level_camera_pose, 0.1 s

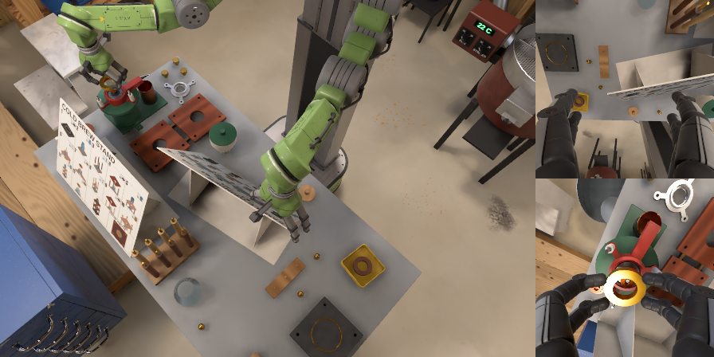R -488 1003 812, 0 100 0, 96 0 -28, 43, tips 19 -29 130, 18 29 131, -18 29 131, -18 -29 131. L 50 875 323, 0 100 0, -70 0 72, 126, tips 18 74 147, 18 -74 147, -18 -74 147, -18 74 147. Base. Camera 1188, 2 90 43, 100 -3 0
R378751453500600500596500472043t500500500i500500500m500500500r500500500 L512719331500600500430500572126t500500500i500500500m500500500r500500500 B500500500

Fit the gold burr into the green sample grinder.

R378755453500600500596500472028t500507497i500491496m500491497r500510496
